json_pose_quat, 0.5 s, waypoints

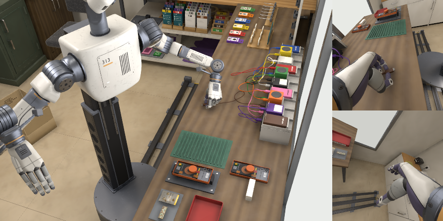R 360 -479 372, 0 0 -100, 100 0 0, 96, tips 15 -12 123, 21 106 124, 4 106 125, -13 107 122, -28 104 102. L 216 445 6, -20 -28 -94, -81 59 0, 3, tips 18 -34 106, 18 -58 108, 6 -45 62, -10 -43 56, -22 -41 51. Base. Camera 1174 -596 1237, -59 47 -66, 67 74 -6
{"right": {"position": [0.360, -0.479, 0.372], "rotation": [0.000, -0.707, -0.707, 0.000], "gripper": 0.096, "thumb": [0.015, -0.012, 0.123], "index": [0.021, 0.106, 0.124], "middle": [0.004, 0.106, 0.125], "ring": [-0.013, 0.107, 0.122], "little": [-0.028, 0.104, 0.102]}, "left": {"position": [0.216, 0.445, 0.006], "rotation": [0.154, 0.449, -0.877, 0.078], "gripper": 0.003, "thumb": [0.018, -0.034, 0.106], "index": [0.018, -0.058, 0.108], "middle": [0.006, -0.045, 0.062], "ring": [-0.010, -0.043, 0.056], "little": [-0.022, -0.041, 0.051]}, "base": [0.000, 0.000, 0.000]}

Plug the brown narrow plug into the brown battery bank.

{"left": {"position": [0.236, 0.443, 0.072], "rotation": [0.138, 0.583, -0.794, 0.105], "gripper": 0.000, "thumb": [0.018, -0.036, 0.105], "index": [0.019, -0.055, 0.107], "middle": [0.006, -0.044, 0.064], "ring": [-0.010, -0.042, 0.057], "little": [-0.021, -0.041, 0.052]}}
